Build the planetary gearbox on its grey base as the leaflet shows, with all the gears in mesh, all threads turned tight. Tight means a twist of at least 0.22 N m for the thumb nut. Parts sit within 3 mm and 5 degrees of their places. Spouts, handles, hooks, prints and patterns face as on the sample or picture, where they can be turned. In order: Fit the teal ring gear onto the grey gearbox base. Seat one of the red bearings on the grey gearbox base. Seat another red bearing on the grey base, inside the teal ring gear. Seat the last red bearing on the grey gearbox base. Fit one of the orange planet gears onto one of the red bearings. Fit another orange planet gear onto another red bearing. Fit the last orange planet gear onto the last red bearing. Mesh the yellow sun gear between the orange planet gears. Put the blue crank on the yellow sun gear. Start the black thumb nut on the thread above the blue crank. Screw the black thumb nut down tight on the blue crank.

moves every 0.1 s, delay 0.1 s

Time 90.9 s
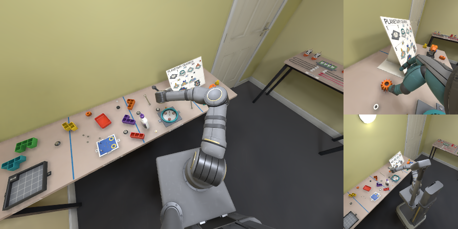C556 R488657406469579552584497554032t513509604i512570605m505537562e544590330

R495516507502513504500
R498510504
hold
hold
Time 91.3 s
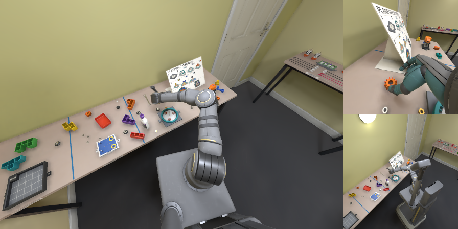C556 R486663409475577559592500539032t513509604i512570605m505537562e537597333

hold
R499504504500501500500
R498509507
R497518511
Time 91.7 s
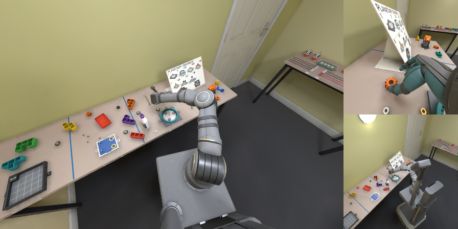C556 R486664410476577559593500538032t513509604i512570605m505537562e535598334

R496524513
R497524511
R497521507
R499513503
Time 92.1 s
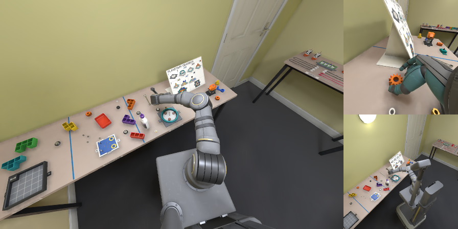C556 R485672413476577559593500538032t513509604i512570605m505537562e531603334

hold
hold
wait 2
Rt500506500i500495500
hold
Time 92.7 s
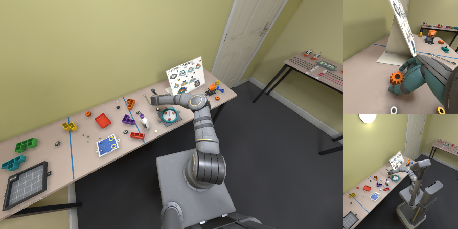C556 R485673413476577559593500538032t513509604i512570605m505537562e531604335

Ri500495500
Rt500504500i500495500
Rt499504500i500495500
Ri500495500
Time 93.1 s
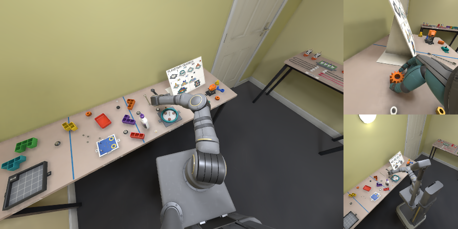C556 R485673413476577559593500538022t513515604i512563605m505537562e531604335

Rt500504500i500495500
Rt501502500i501497500
Rt501506499i501494499m500500499
Rt501510498i501490498m500500497
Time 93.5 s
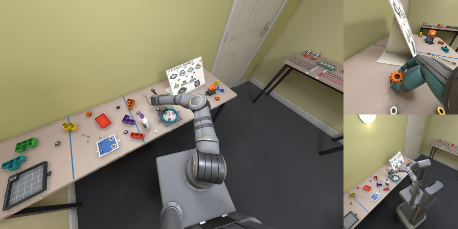C556 R485673413476577559593500538020t513516604i513561606m506537562e531604335

hold
Rt500511498i501488497m500500497
Rm500500497
hold
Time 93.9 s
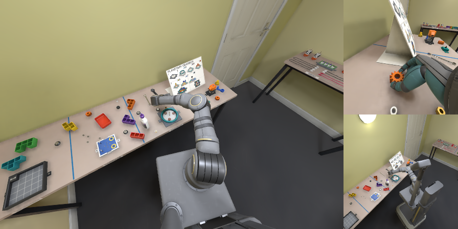C556 R485673413476577559593500538018t513518604i513559605m506537558e531604335

Rt501511498m500500497
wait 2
R500496500m500500498
R500492500
R501486499501501500500e503495500
